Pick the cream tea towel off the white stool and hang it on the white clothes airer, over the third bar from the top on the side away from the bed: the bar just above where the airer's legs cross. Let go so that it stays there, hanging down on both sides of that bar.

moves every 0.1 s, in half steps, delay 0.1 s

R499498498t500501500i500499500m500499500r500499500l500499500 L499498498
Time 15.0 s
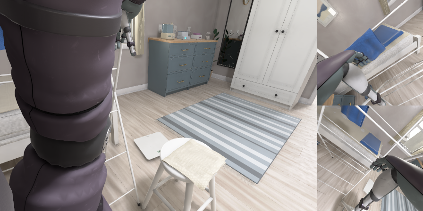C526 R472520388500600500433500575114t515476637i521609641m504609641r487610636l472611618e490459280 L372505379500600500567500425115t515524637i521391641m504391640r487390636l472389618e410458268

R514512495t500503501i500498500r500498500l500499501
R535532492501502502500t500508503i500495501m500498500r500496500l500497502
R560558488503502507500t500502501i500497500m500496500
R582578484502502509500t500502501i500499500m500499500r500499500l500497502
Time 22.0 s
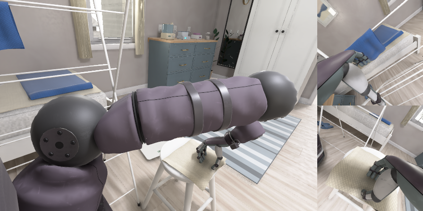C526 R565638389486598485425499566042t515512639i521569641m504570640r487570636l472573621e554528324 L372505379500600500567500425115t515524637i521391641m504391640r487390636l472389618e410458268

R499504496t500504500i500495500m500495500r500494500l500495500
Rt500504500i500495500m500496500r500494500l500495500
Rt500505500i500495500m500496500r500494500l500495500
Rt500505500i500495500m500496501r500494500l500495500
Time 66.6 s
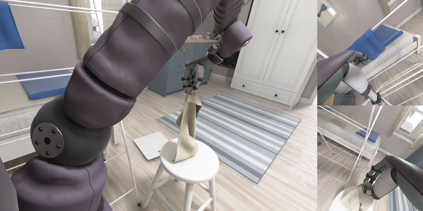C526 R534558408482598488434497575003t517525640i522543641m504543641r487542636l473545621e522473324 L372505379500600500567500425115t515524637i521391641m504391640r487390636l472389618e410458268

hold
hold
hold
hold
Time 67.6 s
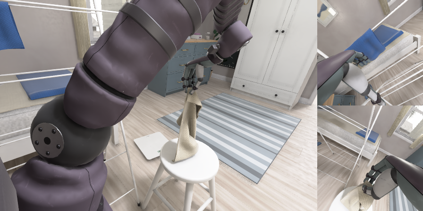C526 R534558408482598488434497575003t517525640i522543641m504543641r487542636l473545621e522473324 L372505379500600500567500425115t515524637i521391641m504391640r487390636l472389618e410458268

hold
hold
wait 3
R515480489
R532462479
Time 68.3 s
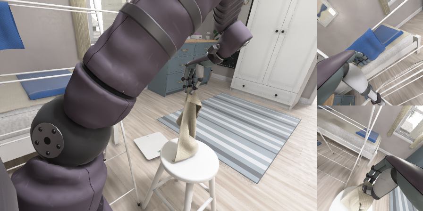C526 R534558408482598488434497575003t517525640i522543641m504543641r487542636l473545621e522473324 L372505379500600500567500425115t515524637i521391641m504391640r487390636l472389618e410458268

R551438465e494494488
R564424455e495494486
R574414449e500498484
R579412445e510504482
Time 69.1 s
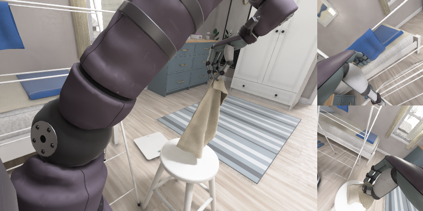C526 R555537395482598489434496575003t517525640i522543641m504543641r487542636l473545621e523472319 L372505379500600500567500425115t515524637i521391641m504391640r487390636l472389618e410458268

R587496418e541532475
R583510419e543534475
R570528428e540534479
R557546441
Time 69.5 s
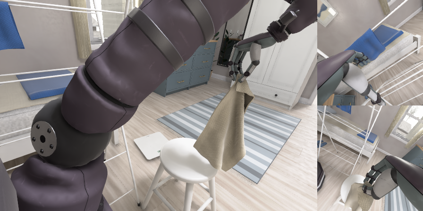C526 R569535382482598489434496575003t517525640i522543641m504543641r487542636l473545621e529477314 L372505379500600500567500425115t515524637i521391641m504391640r487390636l472389618e410458268

R538570460
R522590476499498498500
R509604488497500497500
R503610495e523526497
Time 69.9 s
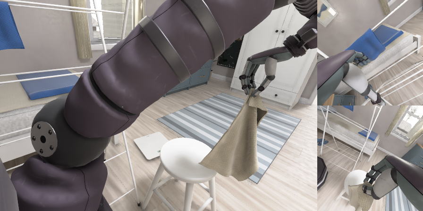C526 R577546374482598488434497575003t517525640i522543641m504543641r487542636l473545621e534482311 L372505379500600500567500425115t515524637i521391641m504391640r487390636l472389618e410458268

R496610501497500497500
R489608510
R476598525
R462586540
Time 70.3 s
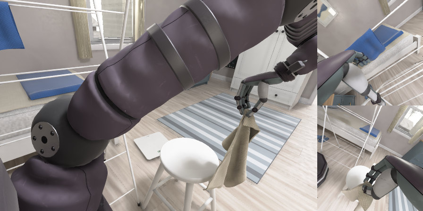C526 R577564374483598486433499575003t517525640i522543641m504543641r487542636l473545621e538486311 L372505379500600500567500425115t515524637i521391641m504391640r487390636l472389618e410458268

R446574557500500498500
R436568569e503510531
R429564576e503510540
R426562579
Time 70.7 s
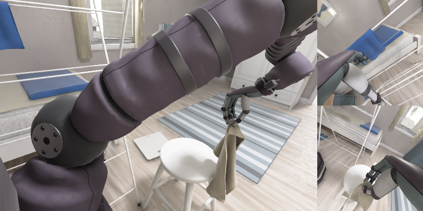C526 R570578382483598486433499575003t517525640i522543641m504543641r487542636l473545621e540490313 L372505379500600500567500425115t515524637i521391641m504391640r487390636l472389618e410458268

R426560579
R428560580
R428560578
R431560576
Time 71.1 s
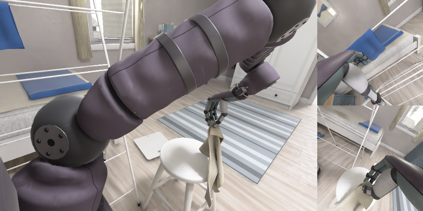C526 R558588395484598486433500575003t517525640i522543641m504543641r487542636l473545621e541492320 L372505379500600500567500425115t515524637i521391641m504391640r487390636l472389618e410458268

R432560572
R434560571e503534556
R435562569
R436560569
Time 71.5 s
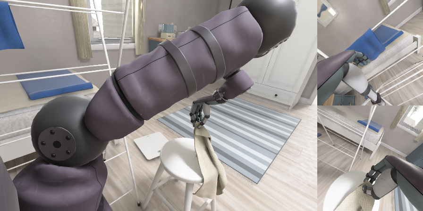C526 R547599407483598486433500575003t517525640i522543641m504543641r487542636l473545621e542498328 L372505379500600500567500425115t515524637i521391641m504391640r487390636l472389618e410458268

R436560569
R436560569
R436560569
R439560566
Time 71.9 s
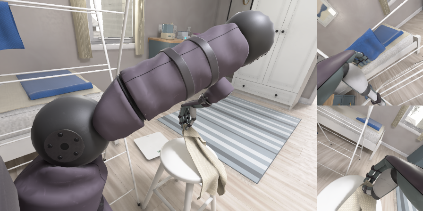C526 R537609419484598486433500575003t517525640i522543641m504543641r487542636l473545621e542505337 L372505379500600500567500425115t515524637i521391641m504391640r487390636l472389618e410458268

R442558562
R447554558
R451550552e482540557
R454548549e481540553
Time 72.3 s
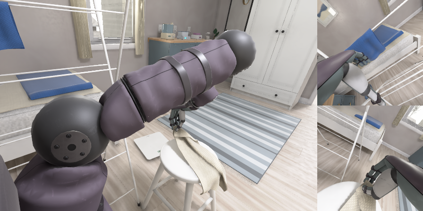C526 R527619430484598486434499575003t517525640i522543641m504543641r487542636l473545621e541513347 L372505379500600500567500425115t515524637i521391641m504391640r487390636l472389618e410458268

R456546547500500498500
R459546544
R461544542
R462542540
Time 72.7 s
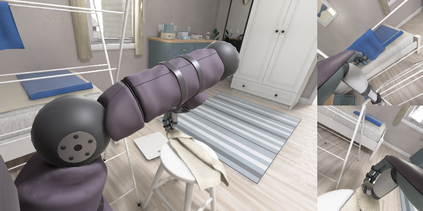C526 R520627438484598486433500575003t517525640i522543641m504543641r487542636l473545621e538520355 L372505379500600500567500425115t515524637i521391641m504391640r487390636l472389618e410458268

R465536535
R470530530
R481518518
R492508508
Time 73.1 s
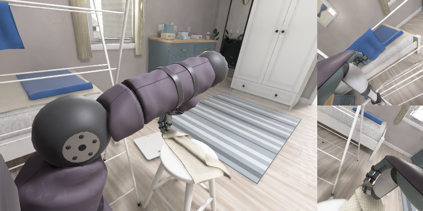C526 R514634444484598486433500575003t517525640i522543641m504543641r487542636l473545621e536526361 L372505379500600500567500425115t515524637i521391641m504391640r487390636l472389618e410458268

hold
hold
hold
hold
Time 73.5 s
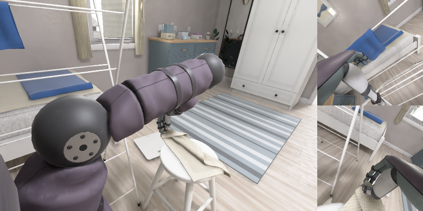C526 R513635445484598486433500575003t517525640i522543641m504543641r487542636l473545621e535527362 L372505379500600500567500425115t515524637i521391641m504391640r487390636l472389618e410458268

hold
R500496498
hold
hold
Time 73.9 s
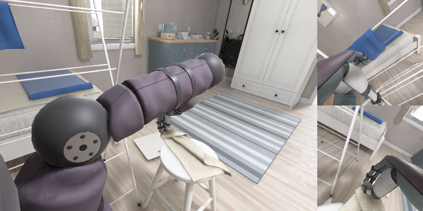C526 R513635445484598486433500575003t517525640i522543641m504543641r487542636l473545621e535527362 L372505379500600500567500425115t515524637i521391641m504391640r487390636l472389618e410458268

hold
hold
Rt500519495i498492496m501497498r500503500l499503500
Rt499507498i500507500m500510500r499514501l499511501
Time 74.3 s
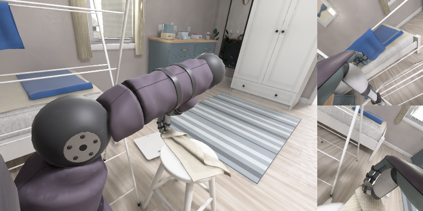C526 R514635445484598486433500575003t517525640i522543641m504543641r487542636l473545621e535527362 L372505379500600500567500425115t515524637i521391641m504391640r487390636l472389618e410458268

Rt498493500i500522501m500521501r499524501l500521501
Rt498486500i500525501m500526501r500522500l500522500
Rt498483500i499522499m500519499r502512499l501515499
Rt499491500i499511499m500510499r501509499l501508499
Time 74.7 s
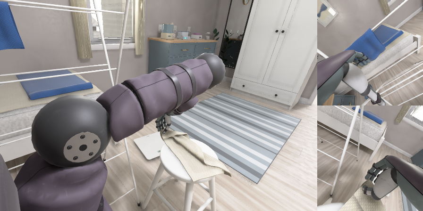C526 R514635445484598486433500575027t515520640i522562642m504562641r486564637l472564622e535527362 L372505379500600500567500425115t515524637i521391641m504391640r487390636l472389618e410458268

Rt500498500l500506499
hold
R500488498m500501500r500502500l500503500
R501470496
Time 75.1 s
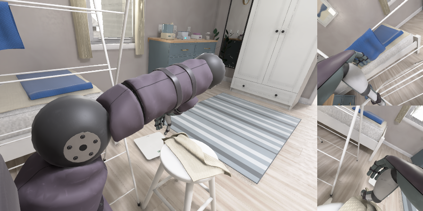C526 R514635445484598486433500575046t515511640i521572640m504572640r487572636l472574621e535527362 L372505379500600500567500425115t515524637i521391641m504391640r487390636l472389618e410458268

R507452489t500499500i500501500m500502500r500502500l500502500
R517440481m500501500
R531440464r500501500
R550446444
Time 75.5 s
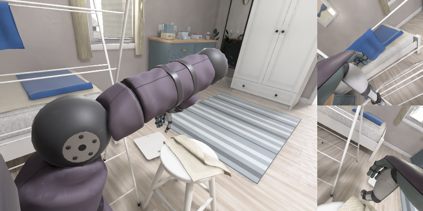C526 R514629444485598486433500575047t515511640i521573640m504573640r487574636l473577621e536523360 L372505379500600500567500425115t515524637i521391641m504391640r487390636l472389618e410458268

R565458425e528456441
R573466415e530462435
R576478413e530472435
R575492417500504500500e529484437
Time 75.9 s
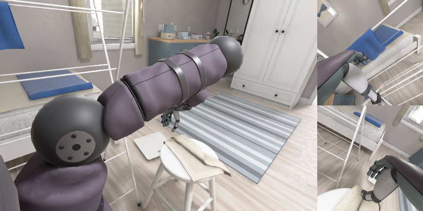C526 R524622434485598486433500575048t515511640i521573640m504573640r487574636l472577621e540515351 L372505379500600500567500425115t515524637i521391641m504391640r487390636l472389618e410458268

R574506421500506500500e528494443
R570520428500508500500e526506449
R563528435500508502500e525514456
R554530443500508502500
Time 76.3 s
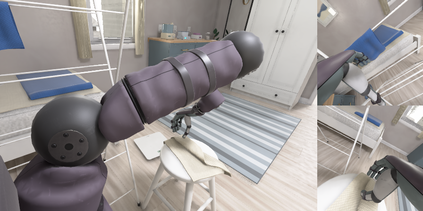C526 R536622421484598487435500576048t515511640i521573640m504573640r487574636l472577621e544513341 L372505379500600500567500425115t515524637i521391641m504391640r487390636l472389618e410458268

R543522459500506500500
R524512475
hold
R503500497
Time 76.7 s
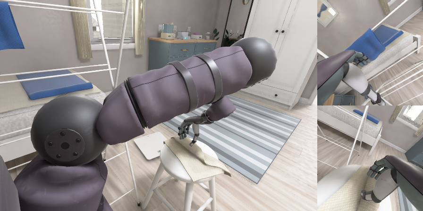C526 R544626413483598488438499579048t515511640i521573640m504573640r487574636l472577621e547515336 L372505379500600500567500425115t515524637i521391641m504391640r487390636l472389618e410458268

hold
hold
hold
hold
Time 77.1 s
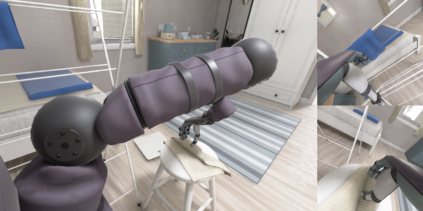C526 R544627413483598488438500579048t515511640i521573640m504573640r487574636l472577621e548515335 L372505379500600500567500425115t515524637i521391641m504391640r487390636l472389618e410458268

R505510503t500499500m500501500
R513520507500502500500i500501500r500501500l500501500
R521532509
R521532509t500499500
R515524506
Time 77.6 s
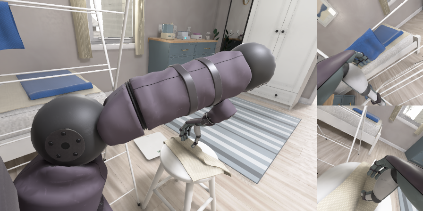C526 R546629414483598487439500579049t515510640i521574641m504574640r487575636l472578621e548518336 L372505379500600500567500425115t515524637i521391641m504391640r487390636l472389618e410458268

hold
hold
hold
R500498500
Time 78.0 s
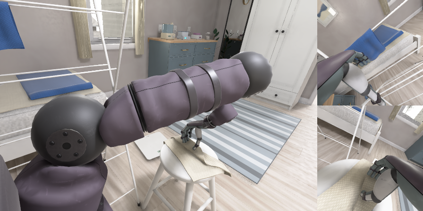C526 R548633415483598488439500579050t515509640i521574641m504574640r487575636l472578621e549522337 L372505379500600500567500425115t515524637i521391641m504391640r487390636l472389618e410458268

hold
R500500500
R498504500
R498508500
R498510500
R500510500
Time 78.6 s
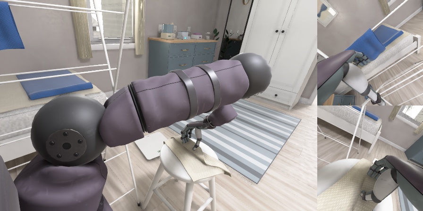C526 R548634415483598488439500579050t515509640i521574641m504574640r487575636l472578621e549522338 L372505379500600500567500425115t515524637i521391641m504391640r487390636l472389618e410458268

R500510500
R500510500
R498510500
R498512500
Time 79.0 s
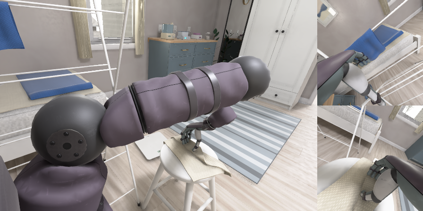C526 R548636415483598488439500579050t515509640i521574641m504574640r487575636l472578621e549524338 L372505379500600500567500425115t515524637i521391641m504391640r487390636l472389618e410458268

R499514498498500500500
R499516498
R500496498500500500500m500502501
Rm500502502
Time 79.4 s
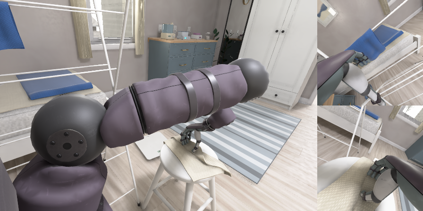C526 R548637415483598488439500579049t515509640i521574640m504573639r487575636l472578621e549525338 L372505379500600500567500425115t515524637i521391641m504391640r487390636l472389618e410458268

Rm500503502
R499498498m500503502
hold
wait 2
R499500498498498500500m499503501
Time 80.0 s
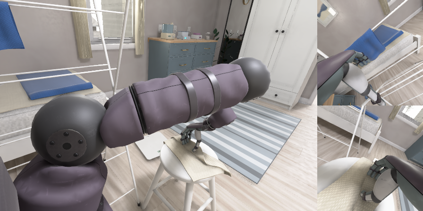C526 R548636415483598488439499579050t515509640i521574640m504574641r487575636l472578621e549525338 L372505379500600500567500425115t515524637i521391641m504391640r487390636l472389618e410458268

R499502498
R499504498t500505500i500495500m500496500r500495500l500495500
Rm500495500
R499504498i500495500m500495500r500495500l500495500
R499504496t500502500i500495500m500495500r500495500l500495500
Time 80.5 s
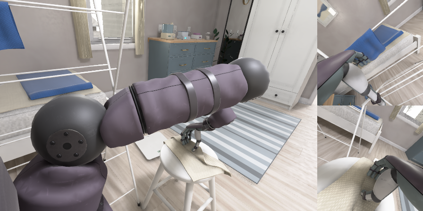C526 R548636415483598487439500579044t515513640i521570640m504572640r487572636l472574621e549525338 L372505379500600500567500425115t515524637i521391641m504391640r487390636l472389618e410458268

R499504496i500495500m500495500r500495500l500495500
R499504496t500503500i500495500r500495500l500495500
R499506496t500504500i500495500m500496501r500495500l500495500
Rt500505500i500495500m500496501r500495500l500495500
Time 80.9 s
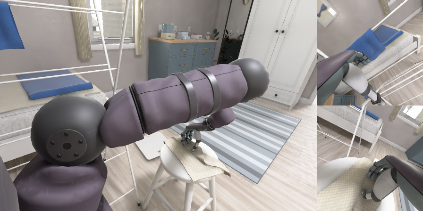C526 R548637415483598488438500579036t515515640i521565640m504567640r487566636l472568621e549525338 L372505379500600500567500425115t515524637i521391641m504391640r487390636l472389618e410458268

Rt500505500i500495500m500496501r500495500l500495500
Rt500505500i500495500m500496501r500495500l500495500
Rt500505500i500495500m500496501r500495500l500495500
R501506494t500505500i500495500m500496501r500495500l500495500
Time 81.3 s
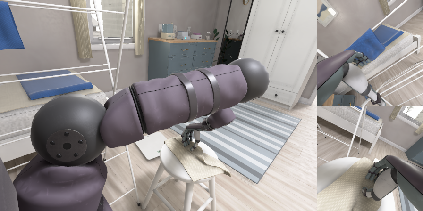C526 R547637416483598488438499579025t515520640i521558641m504562640r487561636l472562621e549525338 L372505379500600500567500425115t515524637i521391641m504391640r487390636l472389618e410458268

Rt500505500i500495500m500496501r500495500l500495500
Rt500505500i500495500m500496501r500495500l500495500
Rt500506500i500495500m500496501r500494500l500495500
Rt500506500i500495500m500496501r500494500l500495500
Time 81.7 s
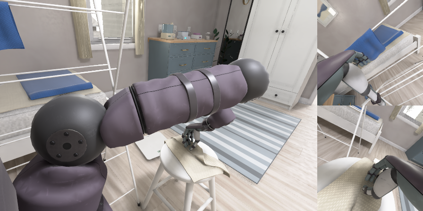C526 R547637416483598488438499579014t515525640i521552641m504557640r487555636l472555621e549525338 L372505379500600500567500425115t515524637i521391641m504391640r487390636l472389618e410458268

Rt500506500i500495500m500499501r500494500l500495500
Rt499506500i500495500m500501501r500494500l500495500
Rt499506500i500495500r500494500l500495500
Rt499506500i500495500r500494499l500496500
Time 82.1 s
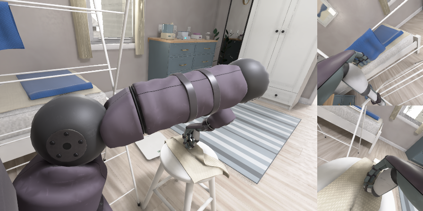C526 R547637416483598488438499579004t516532640i521546641m504555640r487549637l472549621e549525338 L372505379500600500567500425115t515524637i521391641m504391640r487390636l472389618e410458268

Rt500507499l500497500
Rt500508499
Rt500506499r501500500l500501500
Rt501510497i499494497m500499500l500501500
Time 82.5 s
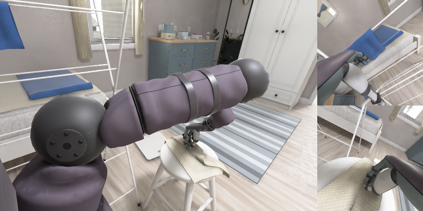C526 R548637415484598488438500579000t515534641i521544642m504555640r487543636l472545621e549525338 L372505379500600500567500425115t515524637i521391641m504391640r487390636l472389618e410458268

Rt501517494i498490495m500496499r500499500
Rt502523491i497487493m500494498l500499500
hold
hold
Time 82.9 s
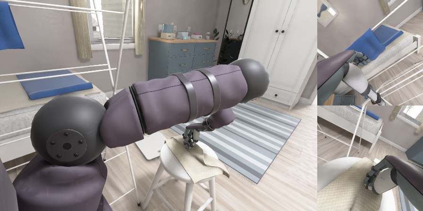C526 R547637415483598488438500579000t513538640i521545642m504553639r487543636l472546621e549525338 L372505379500600500567500425115t515524637i521391641m504391640r487390636l472389618e410458268

hold
hold
hold
hold
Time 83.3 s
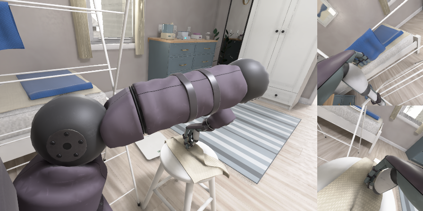C526 R547637415483598488438500579000t511542638i520545642m504552638r487542636l472545621e549526338 L372505379500600500567500425115t515524637i521391641m504391640r487390636l472389618e410458268

hold
hold
R499490496t506514495i499487494m500498500r500501500l500501500
R497484493t505506498i500494496m500499501r500504500l500505500
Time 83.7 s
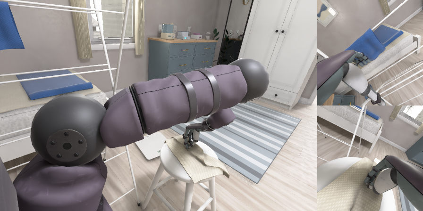C526 R547637415483598488438500579000t511542638i520545642m504552638r487542636l472545621e549526338 L372505379500600500567500425115t515524637i521391641m504391640r487390636l472389618e410458268

R496476489498502500500t504486501i501512499m500509502r500517501l500512500
R492476484498504500500t504489501i501510500m500501501r500510500l500510500
R487478476500508500500t503479501i501518499m500513501r501512499l500518500
R481486469500510500500t501492501i500505500m500502501r500504500l500507500
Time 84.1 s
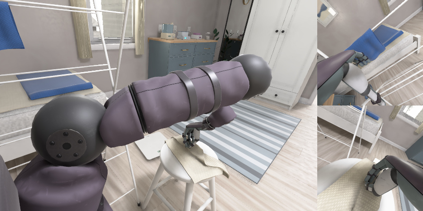C526 R547634414484598487439500579007t514533639i521553641m504557640r487555636l472555621e549522337 L372505379500600500567500425115t515524637i521391641m504391640r487390636l472389618e410458268

R478494462500510500500t500485500i500514499m500513500r500511500l501511500
R476502462500508500500t500486500i500514500m500513500r500517501l500514500
R476510463500506500500i500513500r500515500
R476518470m500506500
